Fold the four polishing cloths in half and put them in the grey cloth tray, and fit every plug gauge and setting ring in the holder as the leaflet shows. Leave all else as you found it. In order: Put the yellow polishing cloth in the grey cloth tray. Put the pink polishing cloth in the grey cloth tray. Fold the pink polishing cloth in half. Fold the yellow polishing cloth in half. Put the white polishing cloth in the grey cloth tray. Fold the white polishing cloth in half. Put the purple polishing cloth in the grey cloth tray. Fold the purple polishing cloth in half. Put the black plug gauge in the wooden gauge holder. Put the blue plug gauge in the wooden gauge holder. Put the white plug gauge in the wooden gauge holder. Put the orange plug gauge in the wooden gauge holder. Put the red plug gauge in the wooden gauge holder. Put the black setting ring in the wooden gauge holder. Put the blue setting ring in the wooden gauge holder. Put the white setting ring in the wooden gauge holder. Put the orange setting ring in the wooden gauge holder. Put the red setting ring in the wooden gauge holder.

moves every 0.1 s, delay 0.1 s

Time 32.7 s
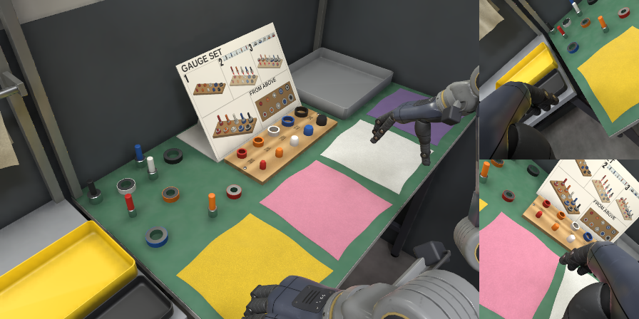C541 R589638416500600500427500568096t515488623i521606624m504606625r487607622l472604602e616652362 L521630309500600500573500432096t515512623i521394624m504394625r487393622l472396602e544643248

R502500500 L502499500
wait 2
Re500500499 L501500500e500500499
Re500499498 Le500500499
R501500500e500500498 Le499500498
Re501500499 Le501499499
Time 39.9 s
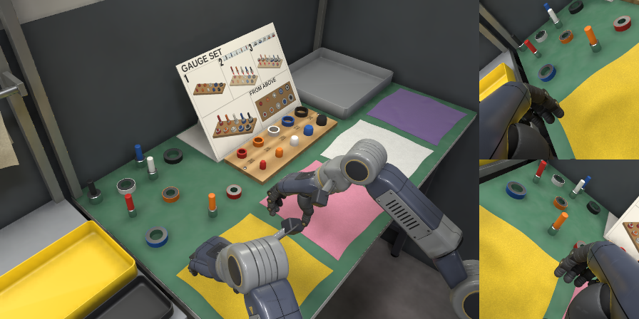C541 R527673392492599493420497560058t515511624i521584626m504584625r488585622l473587609e609661341 L495673357506599508565503424058t515489624i521416626m504416625r488415622l473413609e530657264

R501523500 L502524500
R501516500 L501517500
R502508500 L501508500
hold
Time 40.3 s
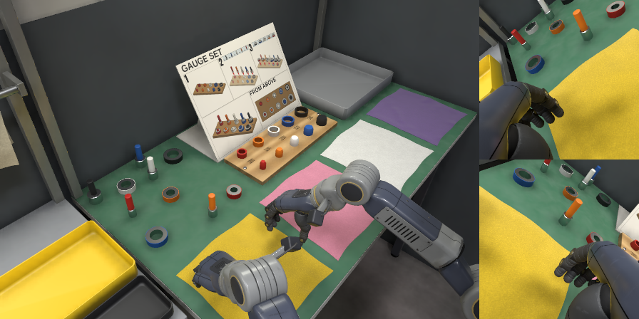C541 R527682392491599493420497560060t515509624i521584626m504584625r488585622l473587609e612663341 L495682357506599509565503424060t515491624i521416626m504416625r488415622l473413609e535660264

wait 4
L502499500
R502498500
L502498500
hold
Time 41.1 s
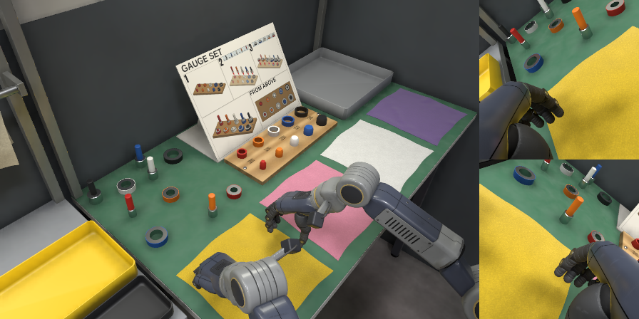C541 R527682392491599493420497560060t515509624i521584626m504584625r488585622l473587609e613663341 L495682357506599509565503424060t515491624i521416626m504416625r488415622l473413609e535660264

L502499500
hold
R501501500 L501501500
R501504500 L501503500
R500507501 L501506500
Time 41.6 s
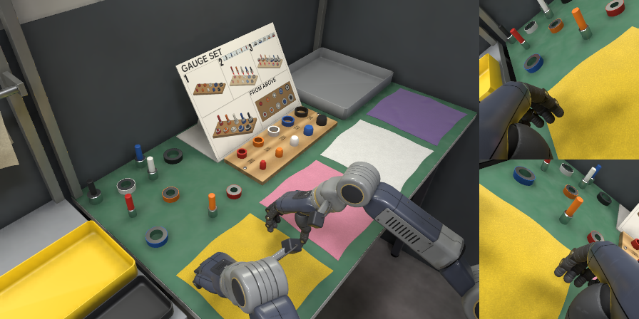C541 R527683392491599493420497560060t515509624i521584626m504584625r488585622l473587609e613664341 L495683357506599509565503424060t515491624i521416626m504416625r488415622l473413609e535660264

R500509501 L500508500
R500510500 L500508500
R500508500 L500505500
R501504500 L500503500
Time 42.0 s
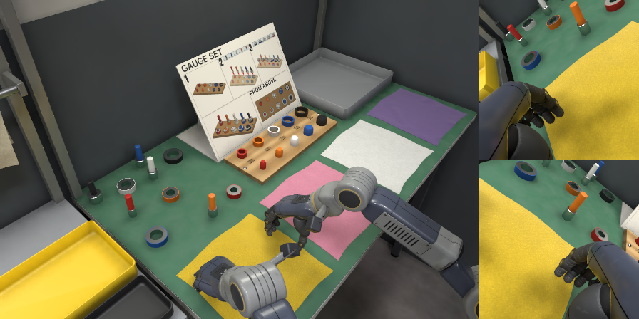C541 R526687392491599493420497560060t515509624i521584626m504584625r488585622l473587609e614664341 L495686357506599509565503424060t515491624i521416626m504416625r488415622l473413609e537661264

R501502501 L500502500
R501501501 L501502500
R501501500
R501501500 L501500500
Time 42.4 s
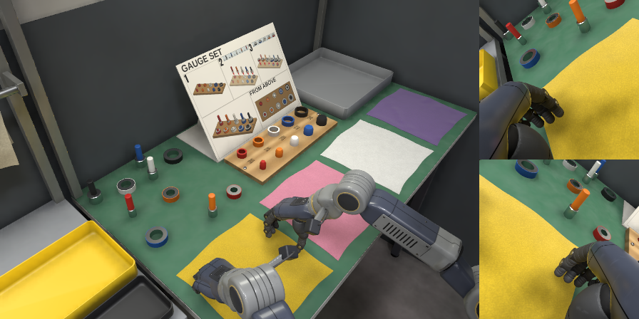C541 R526688392491599493420497560060t515509624i521584626m504584625r488585622l473587609e614664342 L494687357506599509565503424060t515491624i521416626m504416625r488415622l473413609e537661264

L501500500
R501501500 L501501500
hold
R502501500
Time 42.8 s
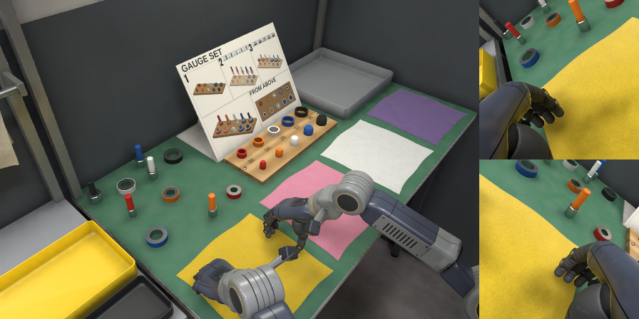C541 R526689392491599493420497560060t515509624i521584626m504584625r488585622l473587609e614664342 L494688357506599509565503424060t515491624i521416626m504416625r488415622l473413609e537661264

R502501500 L502500500
L502501500
R501501499 L501501500
L501501500
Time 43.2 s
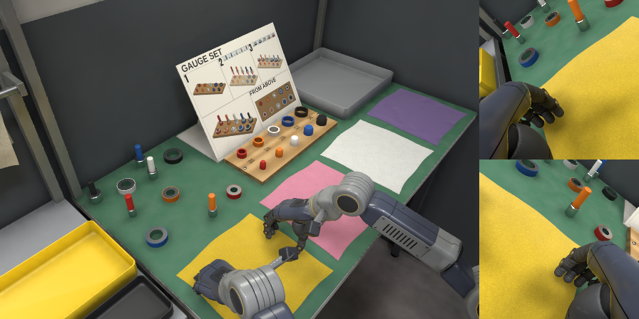C541 R526689392491599493420497560060t515509624i521584626m504584625r488585622l473587609e615665342 L494688357506599509565503424060t515491624i521416626m504416625r488415622l473413609e538662264

R501501500
L502500500
R501501500 L501501500
hold
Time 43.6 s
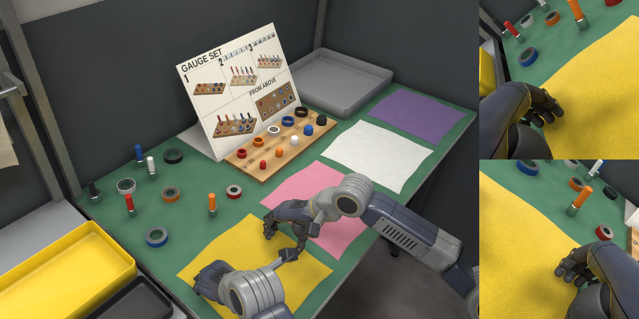C541 R526690392491599493420497560060t515509624i521584626m504584625r488585622l473587609e615665342 L494689357506599509565503424060t515491624i521416626m504416625r488415622l473413609e538662264

hold
L502499500
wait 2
R501500500 L501500500
R501501500 L501501500
L502501500
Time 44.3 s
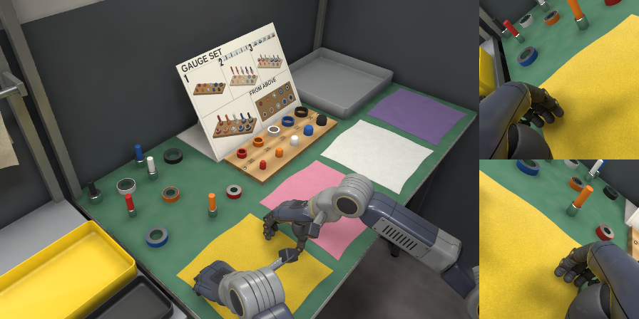C541 R526690392491599493420497560060t515509624i521584626m504584625r488585622l473587609e615665342 L494689357506599509565503424060t515491624i521416626m504416625r488415622l473413609e538662264

R501501500 L502501500
hold
R501502500 L501501500
L501501501
